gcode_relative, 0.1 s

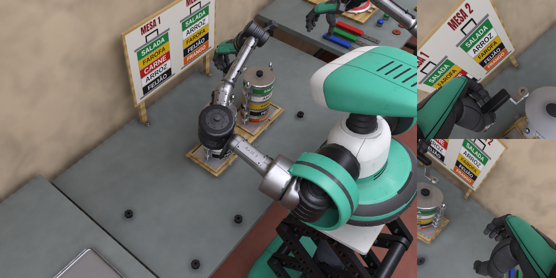R 396 -412 330, 0 0 -100, 100 0 0, 56, tips 15 11 125, 21 82 125, 4 82 125, -12 83 122, -27 84 109. L 548 -99 290, 1 0 -100, -99 12 -1, 19, tips 16 -30 125, 20 -64 126, 4 -62 125, -13 -60 122, -28 -59 109. Base. Camera -93 790 1201, 41 -50 -76, -77 -64 0

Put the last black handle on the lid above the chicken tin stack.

T1 G91 G1 X0.0 Y0.0 Z0.0 A0.0 B0.0 C0.0 S56.3
T2 G91 G1 X-10.5 Y-17.7 Z12.1 A0.1 B0.1 C-0.3 S3.9
